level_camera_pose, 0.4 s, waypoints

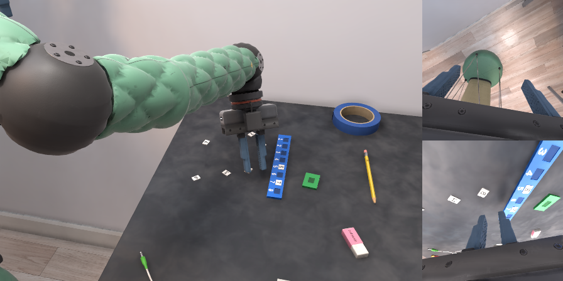R 80 590 720, 13 87 -48, 98 -3 21, 22. L -474 326 969, 0 100 0, 59 0 -81, 110. Camera 1390, -1 59 81, 100 2 0
R520648430513587452598497521022 L381581492500600500559500419110

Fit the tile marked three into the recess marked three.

R507649435536587465576495565022 L382581492
